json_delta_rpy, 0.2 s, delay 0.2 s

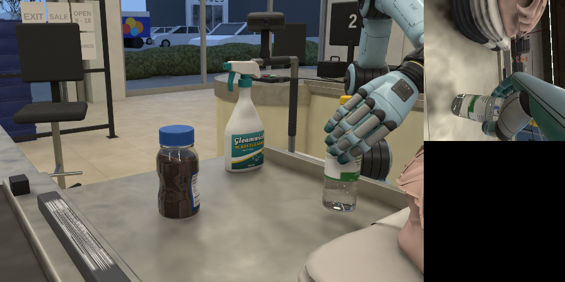R 523 -448 122, -59 -35 -73, 50 -86 0, 54, tips 18 19 148, 25 91 149, 5 90 149, -15 83 145, -32 87 130. Camera 1009 -1072 340, -81 53 -26, 55 83 -1

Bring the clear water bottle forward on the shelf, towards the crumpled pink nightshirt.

{"arm": {"grip": 0.34}}
